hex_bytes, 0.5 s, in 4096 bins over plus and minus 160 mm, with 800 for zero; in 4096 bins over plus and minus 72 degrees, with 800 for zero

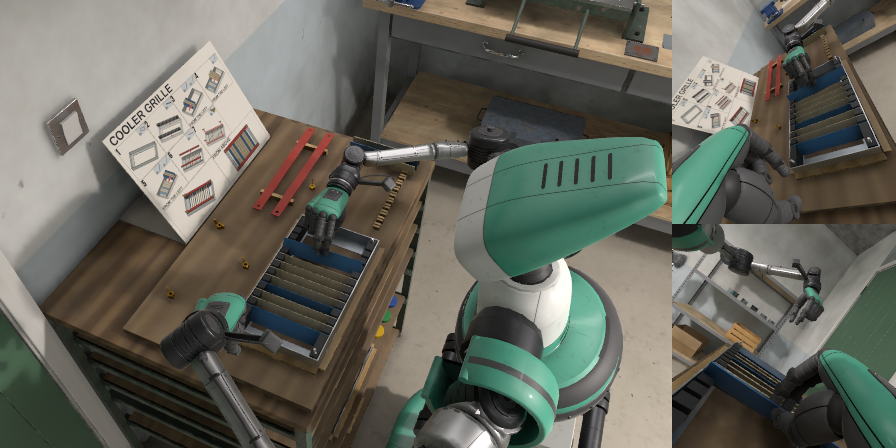R -17 1009 808, -24 75 -62, -31 -66 -69, 0, tips 15 41 123, 24 53 125, 6 53 125, -10 43 56, -22 42 51. L -156 880 512, 2 100 5, -8 6 -100, 12, tips 15 -28 124, 15 -66 126, 7 -44 74, -10 -40 66, -21 -39 60. Base. Camera 1080, 1 75 66, 100 -1 0

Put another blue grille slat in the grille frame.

8197DA90C8017D6801FF5800800800800800800800800800800800800800800800800800800800800800DF1800800800800800800800800800800800800800800800800800800
